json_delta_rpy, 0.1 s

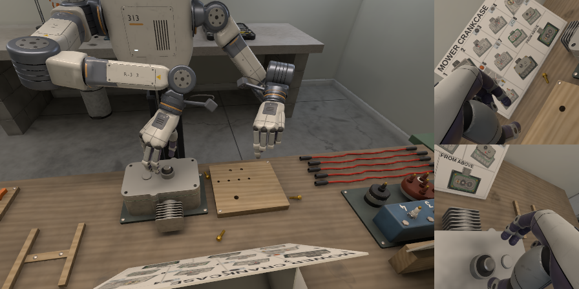R 514 20 164, -3 -9 -100, 80 -59 3, 57, tips 15 10 124, 24 83 125, 7 83 126, -10 40 66, -22 39 59. L 532 289 185, 25 -3 -97, -83 50 -23, 14, tips 15 -26 124, 15 -67 125, 6 -44 75, -10 -40 66, -21 -39 59. Base. Camera 991 80 604, -76 14 -63, 16 99 3

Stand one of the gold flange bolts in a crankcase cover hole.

{"right": {"position": {"x": 2.1, "y": -5.4, "z": 1.6}, "rotation": {"roll": -0.3, "pitch": 0.2, "yaw": 4.0}, "grip": 0.60}, "left": {"position": {"x": 5.2, "y": 17.2, "z": -10.8}, "rotation": {"roll": 0.0, "pitch": -0.1, "yaw": 2.0}}}
